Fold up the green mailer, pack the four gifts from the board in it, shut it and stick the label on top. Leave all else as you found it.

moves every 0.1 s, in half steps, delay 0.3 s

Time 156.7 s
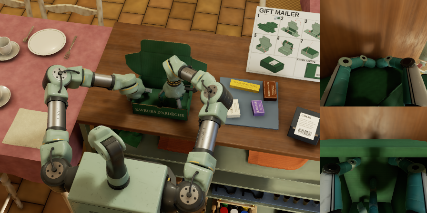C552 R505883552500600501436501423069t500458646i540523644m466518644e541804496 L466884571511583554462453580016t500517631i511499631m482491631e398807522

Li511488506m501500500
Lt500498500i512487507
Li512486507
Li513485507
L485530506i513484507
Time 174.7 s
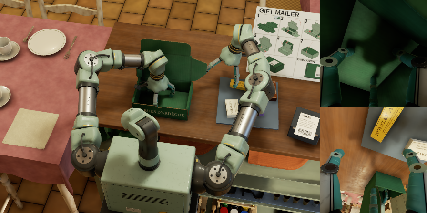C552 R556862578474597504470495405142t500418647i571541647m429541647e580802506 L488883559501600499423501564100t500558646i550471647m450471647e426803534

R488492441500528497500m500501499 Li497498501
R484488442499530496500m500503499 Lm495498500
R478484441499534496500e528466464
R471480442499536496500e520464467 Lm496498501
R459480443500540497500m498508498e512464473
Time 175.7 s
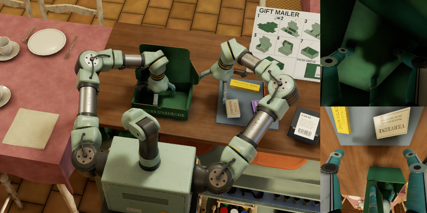C552 R548858556483598514434499425142t500418647i571541647m432537648e595789490 L488883559501600499423501564102t500558646i551471646m448470646e426803534

R431500502504548502500m493507496
R434502512506548501500m492506496 Lm499499501
R440502523507550502500m492504496 Li497497501
R449504526507546502500
R467502520504532502500
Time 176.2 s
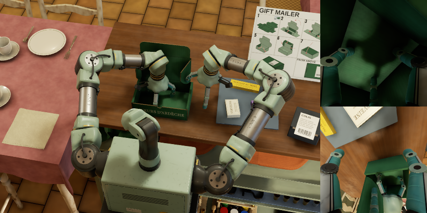C552 R535858552490597520412501452142t500418647i571541647m432543647e590784492 L488883559501600500423501564101t500558647i550471647m448471647e426803534

R487500510503514500500m495500498 Lm500499501
R512498496499490498500m496499499
R532496486496470498500m497498500
R548496481494456499500m498497500 Lt500500499m501500501
R558496481493452500500m500495501 Li496500501m501500500
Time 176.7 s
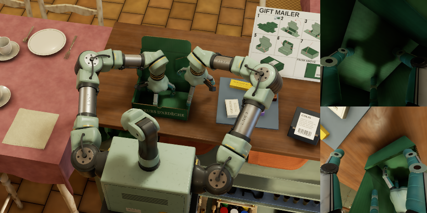C552 R526858556495596526403501478142t500418647i571541647m427546644e581783497 L488883559501600500423501564101t500558647i550471646m448470647e426803534

R566496485493452500500m500495501 Lt500496500i493504501m506503500
R574498492494452499500m501496501 Lt500491500i488507500m511506500
R587498502496454501500m501498501 Lt500492500i489506500m510506500
R590500507497460500500m502499501 Lt500494501i492504501m508504501
R568500507497474500500m503501501 Lt500496501i493503501m506503501
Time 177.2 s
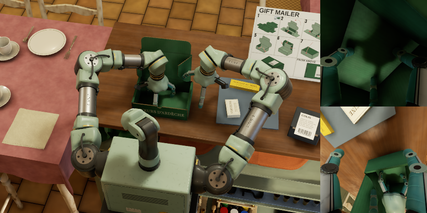C552 R535858552489597521412501452142t500418647i571541647m426542645e590785492 L488883559501600499423501564101t500558646i551471646m448470646e426803534

R535500504 Lt500497501i495502501m505502501
Lt500498500i496501501m504502501
Lt500499500m503501501
R498498501500500500500 Li497500501
R498498501 Lm502501501
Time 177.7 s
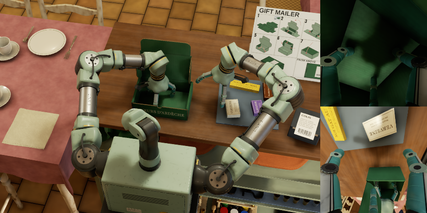C552 R550858553485598515426499432142t500418647i571541647m428541646e598788487 L489883559501600500423500564100t500557646i551472645m449471646e426803534

hold
Lt500500501
Lm501501501
hold
R496500501 Li498500501
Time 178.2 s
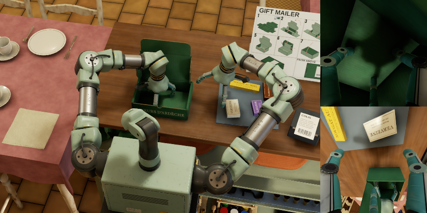C552 R550857553484598515427499432142t500418647i571541647m429541646e598789487 L489883559501600500423500564100t500557646i551472645m449471646e426803534

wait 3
R503498498t500501500i499500500m501499500 L496522498
R527498482499504498500t500509500i492496500m508495500 L495490496
R553498470499512498500t500512500i490494500m511494500 L495454496
R562498473496524498500t500511500i491494500m510494500 L497414492
R555496486496536498500t500508500i491495500m510494500 L499380486t500501500i500499501m501500500
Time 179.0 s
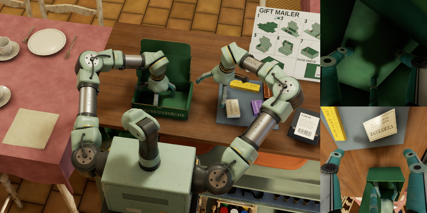C552 R550858553484598515427499432142t500418647i571541647m429541646e598789487 L489883559501600500423500564100t500557647i551472645m449471646e426803534

R539496506495544496500t500506500i490495500m510494500e494492502 L495376466500502500500
R530498520495548496500t500505500i490495500m510494500 L487386452500506500500
R526500528493548498500t500505500i491495500m510494500 L476410425500512500500
R524500529493548498500t500507500i491494500m510494500 L460432407500518500500
R523502528493548498500t500508500i491494500m510494500 L430454417500528500500
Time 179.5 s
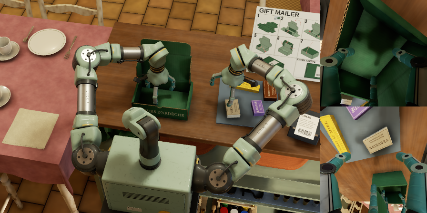C552 R561858550489598515414498449109t500435647i554531647m447530647e603787482 L488865556500600500423500564100t500557647i550471647m450471647e423790530

R523500528495548496500t500508500i490494500m504498500 L400468447498536501500
R523502528495548496500t500508500i496498500m504498500 L377480480498544501500
R524504529493548498500t500508500i496498500m504498500 L367488503498546501500
R524508529494548499500t500508500 L364492512498548501500
R526508528494548499500t500502499i494497499m505497499 L365490517500548500500
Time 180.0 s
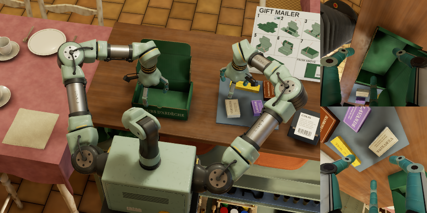C552 R567858556495599513402498481082t500446647i540523647m459523647e599787486 L476853542500600501436500577100t500558647i550471647m450471647e406782523

R526510528494548499500t500511498i483490496m516491496 L371488515500548500500e409504449
R526512525493548500500t500504499i496498499m503498499 L381484512500548500500
R525514526494548502500t500502500i504502501m496502501 L396480508498548501500
R528516527494548502500t500498501i509505502 L409476506501548502500
R529520528494548502500m495503501 L421474502501548502500
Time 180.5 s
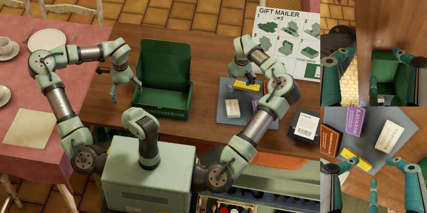C552 R572860563500600509401499516057t500458646i529517645m471517645e594790491 L449852545501600500465500594100t500558647i550471647m450471647e384783512

R529520528494548502500 L429472499501548502500
R528520527494548502500e470542537 L432470499500548500500
R528520527494548502500e469548538 L437470500500546500500
R528520527494546502500e464550539 L454478499500534500500
R526520525496544501500e459542539
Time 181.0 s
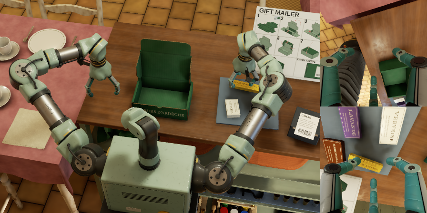C552 R577864568501600504411499545069t500457647i537521647m464521646e590794496 L432847546501600500495500600100t500558647i550471647m450471647e375783504

R518514517497532500500e466532531
hold
R503500500500506500500
hold
hold
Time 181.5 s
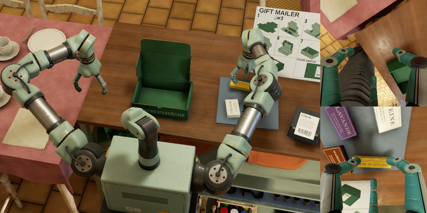C552 R583869574500600500431500572069t500457647i537521647m464521646e583802504 L423844547501600500517500599100t500558647i550471647m450471647e370783499

hold
hold
R501498494
R504498492 L499496496
hold
hold
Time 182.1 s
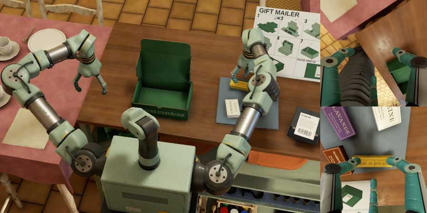C552 R583869575500600500432500573069t500457647i537521647m464521646e583802504 L423844547501600500517500599100t500558647i550471647m450471647e370783500

hold
hold
R501520492
R500544487
R502558486
R501556492
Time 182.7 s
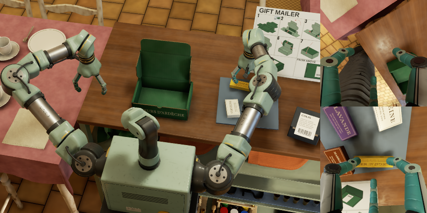C552 R584869574500600500432500573069t500457647i537521647m464521646e584802503 L423844546501600500517500599100t500558647i550471647m450471647e370783499

R501546494
R499536496
R499522496
hold
hold
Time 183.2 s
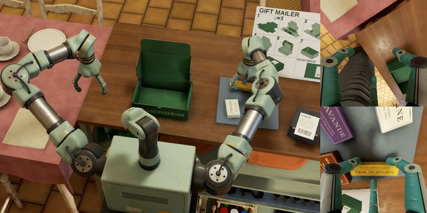C552 R584879573500600500432500573069t500457647i537521647m464521646e587808503 L423844546501600500517500599100t500558647i550471647m450471647e370783499

R502500496
hold
hold
Rt500505500i496497500m504498500
hold
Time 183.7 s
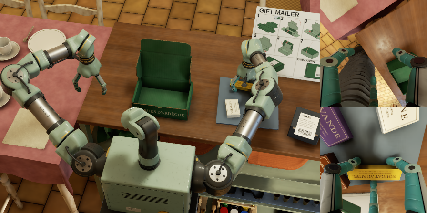C552 R584881573500600500432500573069t500457647i537521647m464521646e587808503 L423844546501600500517500599100t500558647i550471647m450471647e370783499

Rt500505500m504498500
Rt500505500i495497500m504497500
Rt500505500m504497500
Rt500505500i495497500m504498500
Rt500505500i495497500m499501500
Rt500505500i495497500
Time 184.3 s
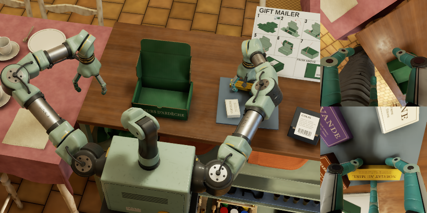C552 R584881573500600500432500573058t500465647i534519647m468518647e587808503 L423844546501600500517500599100t500558647i550471647m450471647e370783499

Rt500506500i495497500
Rt500506500i495497500
Rt500499500i495497500
Ri495497500
Ri495497500
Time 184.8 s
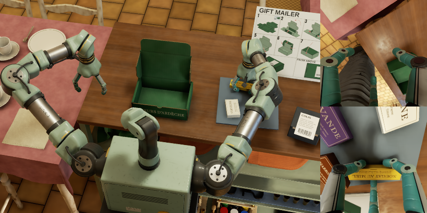C552 R584881573500600500432500573049t500472647i528516647m468519647e587808503 L423844546501600500517500599100t500558647i550471647m450471647e370783499

Rt500499500i495497500
Ri495497500
Ri495497500
Ri494497500
hold
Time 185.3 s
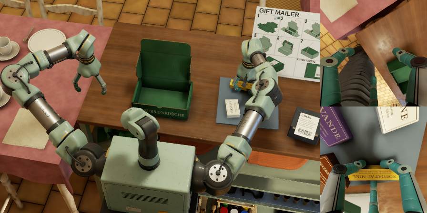C552 R584881573500600500432500573046t500471647i522512647m467519647e587808503 L423844546501600500517500599100t500558647i550471647m450471647e370783499

Ri494497499
Ri496498499
Rt500506498i493497496m506496498
Rt500510497i487494494m513493497
Rt500513496i484492492m517490495
Rt500509497
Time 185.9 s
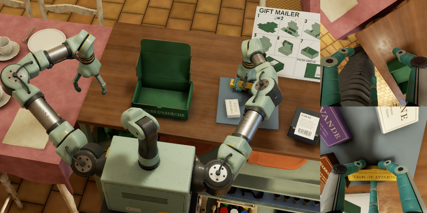C552 R584881573500600500432500573042t500472647i518509647m467519647e587808503 L423844546501600500517500599100t500558647i550471647m450471647e370783499

R499484496t500506497
R499462496i490501496
R490436490500494500500t500503499m517490495
R475418476500484500500i491503497m517490494
R454420462500472500500
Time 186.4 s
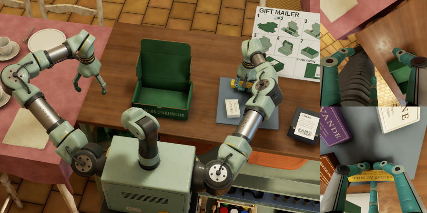C552 R584881573500600500432500573030t500481644i512501643m468518646e587808503 L423844546501600500517500599100t500558647i550471647m450471647e370783499

R437438447500462500500
R425460441500456500500i491504497
R423474438498454501500i490504497
R420478437498452501500
R420478437498452501500i490504497m516490494
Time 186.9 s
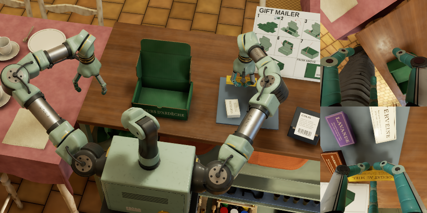C552 R575867566501600500419500559030t500481644i512501643m468518646e590796497 L423844546501600500517500599100t500558647i550471647m450471647e370783499

R422478436500452500500i490505497m516490495
R422478436500452500500
R422482436500452503500
R419484436500452503500
R419488436498452501500m517490494
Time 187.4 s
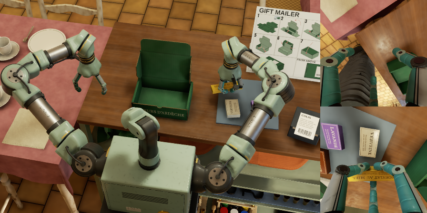C552 R560863555501600500405501531030t500481644i512502643m467518646e592791493 L423844546501600500517500599100t500558647i550471647m450471647e370783499

R419488436500452500500i490505497
R420490440500452500500
R419490443500452500500i491499496m517492495e470482513
R418490454498452501500e462482519
R416490465498452501500
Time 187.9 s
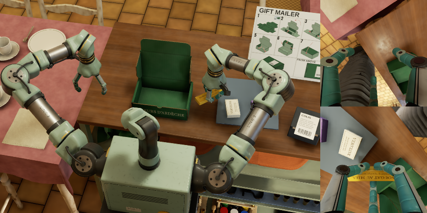C552 R543861542500600500400500497030t500481644i512502643m467518647e591786492 L423844546501600500517500599100t500558647i550471647m450471647e370783499

R413492481498452501500t500503498i490501496m516490495
R409494496501452502500
R407496510501452502500
R406496521501452502500i490502496
R404498525500452500500
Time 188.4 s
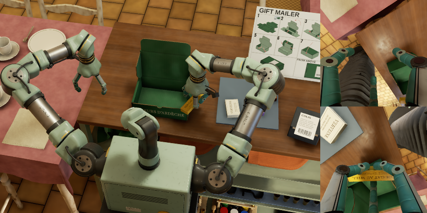C552 R524859535500600500408500460030t500481644i512501643m467518647e580782497 L423844546501600500517500599100t500558647i550471647m450471647e370783499

R403498528500452500500
R403498538500456500500
R403500553501462502500
R407502575501472502500m516490495
R413504593
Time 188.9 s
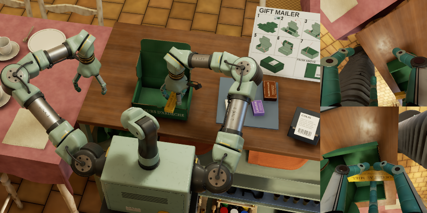C552 R505859540501600500425500434030t500481643i512501643m467518647e566783504 L423844547501600500517500599100t500558647i550471647m450471647e370783499

R432502586t500503499i490503497
R458500554
hold
hold
R505496496i490503496
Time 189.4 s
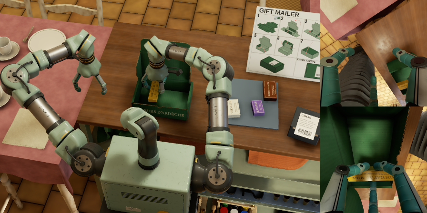C552 R487860556500600499436500423030t500481644i512501643m467517647e543789511 L423844547501600500517500599100t500558647i550471647m450471647e370783499

hold
hold
hold
R501522494500502500500
R503548490500506500500
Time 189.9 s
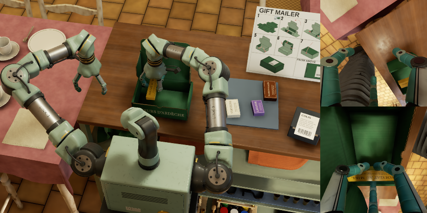C552 R486860557500600500436500423030t500481644i512501643m467517647e540790512 L423844546501600500517500599100t500558647i550471647m450471647e370783499

R503570490
R502576493
R502576496
R500574497
R502562496
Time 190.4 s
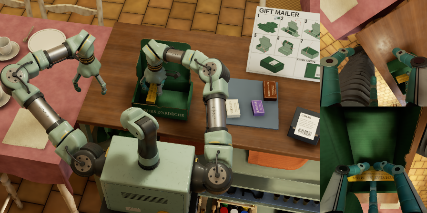C552 R486870557500600500434500425030t500481644i512501643m467517647e541795514 L423844546501600500517500599100t500558647i550471647m450471647e370783499

R502546496
R502524496
hold
Ri490504497
hold
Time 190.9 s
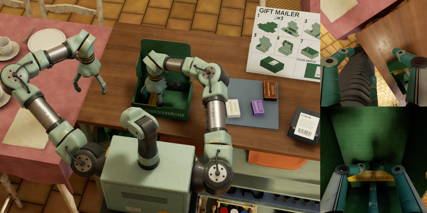C552 R486883557500600500434500425030t500481644i512501643m467517647e541803516 L423844547501600500517500599100t500558647i550471647m450471647e370783499

hold
R500500497t500501500i495501499m508495498
Rt500500499i500499500m500500501
Rt500499500i501501500m499501500
Rt500497500i502502500m498501500
Rt500496500i503503500m497502500
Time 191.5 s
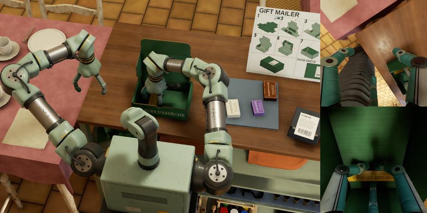C552 R486883557500600500434500425031t500480644i512501643m466517647e541803516 L423844546501600500517500599100t500558647i550471647m450471647e370783499

Rt500489501i512510501m493505500
Rt500483502i522517502m489508500
Rt500487502i518516502m489508500
Ri510509502m491507500
Rm493505500
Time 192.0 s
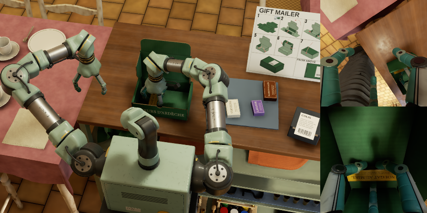C552 R486883557500600500434500425051t500468645i524510644m462521646e541803516 L423844546501600500517500599100t500558647i550471647m450471647e370783499

Ri500501501
Rm498502501
hold
Ri500502501m501500501
Rm502499500
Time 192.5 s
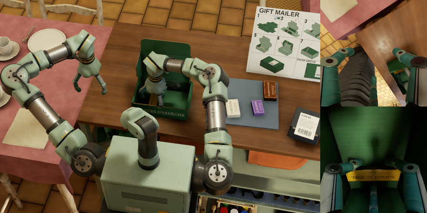C552 R486883557500600500434500425072t500462646i533518646m453528647e541803516 L423844546501600500517500599100t500558647i550471647m450471647e370783499

R503500498m503499500
Rm504498500
Rm504498500
Rm504498500
Rm504498500
Ri501502500m503498500
hold
Rm502498500
hold
hold
Rm502498500
hold
hold
hold
hold
Rm501498500
hold
hold
hold
hold
Rm500499500
Ri501501501
hold
hold
Rm500500501
Rm500501500
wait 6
Ri502501500
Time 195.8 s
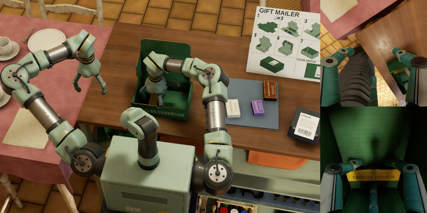C552 R486883557500600500434500425068t500462646i533520647m458524646e540803516 L423844546501600500517500599100t500558647i550471647m450471647e370783499

Rm499501500
hold
R502486496
R502460496
R502424496i501500500
R502390499i499499500m502498500
R514386482m504497500
R534408452m506496500
R561442424500502500500m506497500
R584470409500506500500m506497500
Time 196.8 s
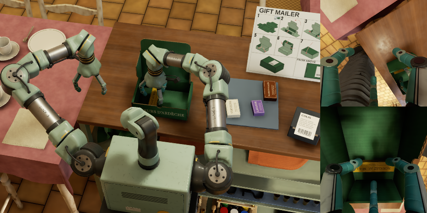C552 R487868556500600500434500425068t500462646i534520647m459524646e541794513 L423844546501600500517500599100t500558647i550471647m450471647e370783499

R603486415498512501500
R619492428498520501500
R629496442498526501500
R632498453499530498500
R635500463499532498500
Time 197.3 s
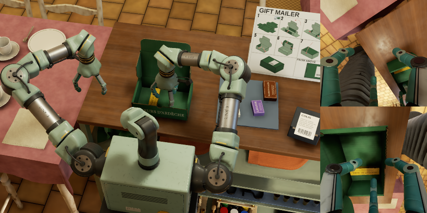C552 R503861541500600500430500429062t500462646i534520647m466520647e563785506 L423844546501600500517500599100t500558647i550471647m450471647e370783500

R637500479499532498500e599500443
R637500499500532500500e589504445
R637502522500532500500
R633502537500532500500
R632504548499532498500
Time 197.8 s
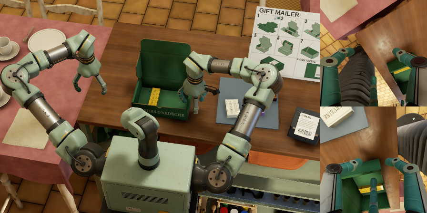C552 R528861535500600500417500444062t500462646i534520647m466520647e582784497 L423844546501600500517500599100t500558647i550471647m450471647e370783499

R628504554499530498500
R628506556499530498500
R628506556500530500500
R628508556502532499500
R628512556502532499500
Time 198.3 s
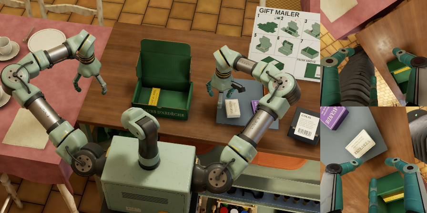C552 R558862545500600499406499466062t500462646i534520647m466520647e597787488 L423844547501600500517500599100t500558647i550471647m450471647e370783499

R628514556502532499500
R627516555502530499500
R627516555502530499500
R620514553502528499500e477556545
R609514548500528497500
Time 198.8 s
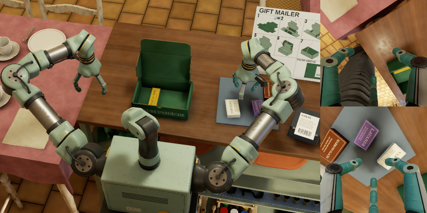C552 R581865556499600499401499486062t500462646i534520647m466520647e599792488 L423844546501600500517500599100t500558647i550471647m450471647e370783499

R597512542500524497500
R568508531502518499500
R539502516
hold
hold
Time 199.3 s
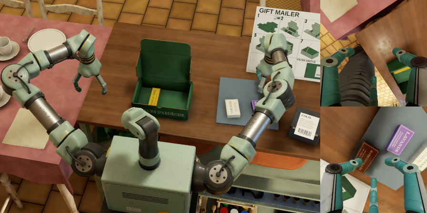C552 R606868567500600499400500506062t500462646i534520647m466520647e593804498 L423844547501600500517500599100t500558647i550471647m450471647e370783499

hold
R499498496
hold
hold
R496498495
hold
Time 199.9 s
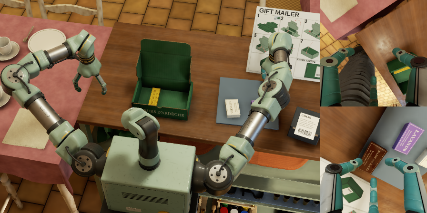C552 R608869568500600500400500508062t500462646i534520647m466520647e592806499 L423844546501600500517500599100t500558647i550471647m450471647e370783499

hold
hold
R498522497t500493501i505503500m495503500
R498544497t500485501i513507500m487507500
R498560497t500485500i513508500m487507500
R499556496m491505500
